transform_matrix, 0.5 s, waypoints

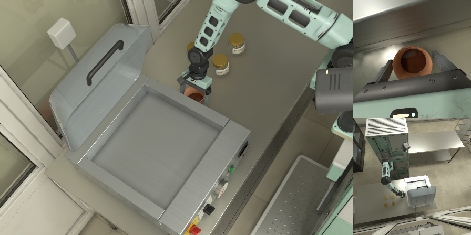R 710 79 49, 0 34 -94, 100 0 -1, 101. Camera 124 740 1469, 36 -34 -87, -81 -57 -12
matrix: 0.003 1.000 -0.005 0.710 0.940 -0.001 0.342 0.079 0.342 -0.005 -0.940 0.049; gripper: 0.101

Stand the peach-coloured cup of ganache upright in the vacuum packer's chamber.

matrix: 0.001 1.000 -0.001 0.709 0.940 -0.001 0.342 0.082 0.342 -0.001 -0.940 0.040; gripper: 0.095
